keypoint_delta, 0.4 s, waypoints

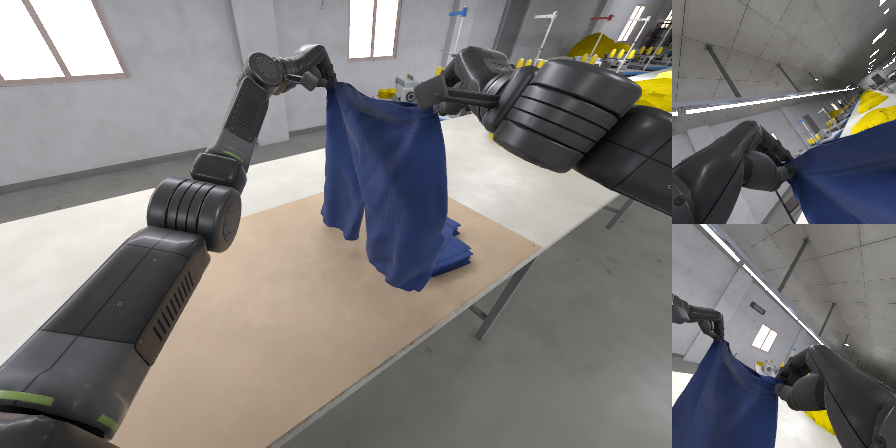R 169 99 439, -8 62 78, 14 -76 63, 0, tips 18 48 123, 23 61 126, 6 43 124, -12 47 122, -28 49 109. L -16 103 734, 46 58 68, -32 82 -48, 0, tips 16 -39 125, 22 -51 126, 3 -46 125, -12 -47 122, -28 -49 109. Base. Head 10 36. Camera 610, 0 61 79, 100 1 0

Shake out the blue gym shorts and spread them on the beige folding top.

R497521495499501500500494505t502526485i497480492m498496497l500501500 L496517498499505497500505497t503467483i496521490m502508495r500500500l500499500 B500500500
